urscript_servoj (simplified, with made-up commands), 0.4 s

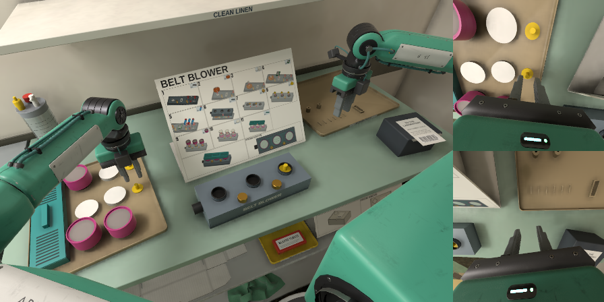R joints 81 67 -73 119 -89 99 49, 487 -337 121, -1 0 -100, 5 -100 0, 34. L joints 96 46 -102 90 94 -82 35, 646 289 62, 0 -1 -100, -14 -99 1, 24. Torso joints 554. Base. Camera 96 294 610, 62 -35 -70, -52 -85 -4
right: servoj([1.4094, 1.1729, -1.2741, 2.0810, -1.5474, 1.7304, 0.8491])
right: rq_move(176)
left: servoj([1.6712, 0.8076, -1.7729, 1.5673, 1.6466, -1.4362, 0.6075])
left: rq_move(200)
set_torso([0.554])
set_base([0.000, 0.000, 0.0000])

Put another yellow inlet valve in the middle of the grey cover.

left: servoj([1.6617, 0.8099, -1.7748, 1.5660, 1.6354, -1.4257, 0.6059])
set_base([0.000, 0.000, 0.0001])
